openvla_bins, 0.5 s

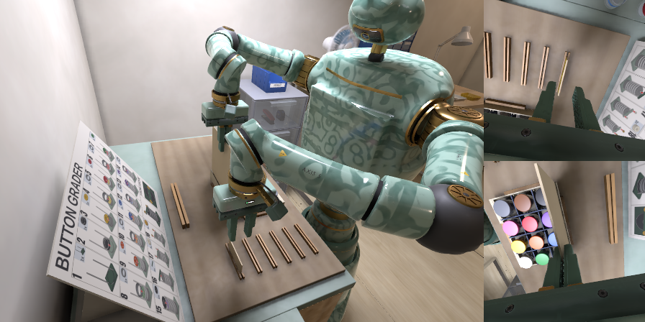R -50 -40 702, -8 85 53, -92 15 -37, 2. L -4 150 541, -9 83 55, -92 15 -37, 26. Base. Camera 552, 9 -83 -55

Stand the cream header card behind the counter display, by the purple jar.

127 136 136 128 128 128 9 128 128 128 128 128 128 60 128 128 128
